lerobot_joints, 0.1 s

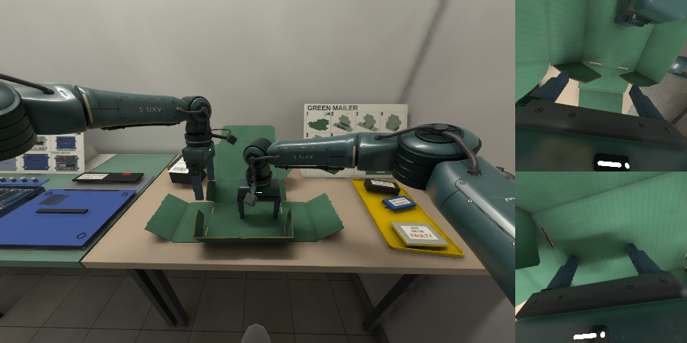R joints 101 11 -107 80 -77 77 -113, 491 -7 15, 1 0 -100, 1 100 0, 90. L joints 116 21 -122 71 -53 86 -51, 522 148 104, -16 -1 -99, -99 1 16, 110. Torso joints 257. Base. Camera 116 -1 406, 85 -1 -53, -1 -100 0
{"right_j1.pos": 100.5, "right_j2.pos": 10.6, "right_j3.pos": -107.0, "right_j4.pos": 79.6, "right_j5.pos": -77.1, "right_j6.pos": 77.3, "right_j7.pos": -113.2, "right_grip.pos": 82, "left_j1.pos": 116.4, "left_j2.pos": 21.5, "left_j3.pos": -121.9, "left_j4.pos": 71.2, "left_j5.pos": -53.3, "left_j6.pos": 86.3, "left_j7.pos": -51.3, "left_grip.pos": 100, "t1.pos": 256.7, "forward.pos": 0.0, "left.pos": 0.0, "turn_left.pos": 0.0}

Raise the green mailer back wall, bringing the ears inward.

{"right_j1.pos": 98.9, "right_j2.pos": 10.3, "right_j3.pos": -107.9, "right_j4.pos": 79.1, "right_j5.pos": -77.7, "right_j6.pos": 75.9, "right_j7.pos": -113.4, "right_grip.pos": 82, "left_j1.pos": 117.4, "left_j2.pos": 23.5, "left_j3.pos": -122.3, "left_j4.pos": 76.5, "left_j5.pos": -52.7, "left_j6.pos": 85.8, "left_j7.pos": -49.1, "left_grip.pos": 100, "t1.pos": 255.6, "forward.pos": 0.0, "left.pos": 0.0, "turn_left.pos": 0.0}
